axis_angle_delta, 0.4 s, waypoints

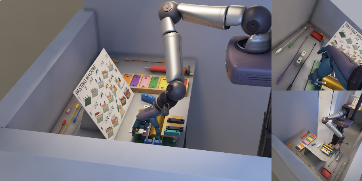R 448 225 139, 1 9 -100, 100 0 1, 59, tips 15 -4 124, 15 97 125, 6 43 73, -10 41 65, -22 39 57. Base. Camera 208 1441 1156, 19 -82 -54, -98 -20 -3

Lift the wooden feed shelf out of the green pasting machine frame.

position: -7.9 -13.8 1.4; rotation: -1.00 0.08 0.02 4.3; gripper: 5.9; thumb: 0.0 0.0 0.0; index: 0.0 0.0 0.0; middle: 0.0 0.0 0.1; ring: 0.0 0.0 0.1; little: 0.0 0.0 0.2
base: 0.0 0.0 0.0
